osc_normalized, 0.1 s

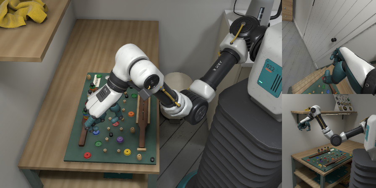R 593 -155 406, 0 0 -100, 100 -2 0, 25, tips 16 19 107, 16 74 107, 6 44 75, -9 40 66, -21 39 60. Base. Camera 769 324 1048, -37 -60 -71, -85 53 0

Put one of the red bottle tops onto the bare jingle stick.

[0.013, -0.063, -0.119, 0.000, -0.001, -0.048, 0.50, 0.000, 0.000, 0.000, 0.000, 0.000, 0.000, 0.000, 0.000, 0.000, 0.000, 0.000, 0.000, 0.000, 0.000, 0.000, 0.000, 0.000, 0.000]
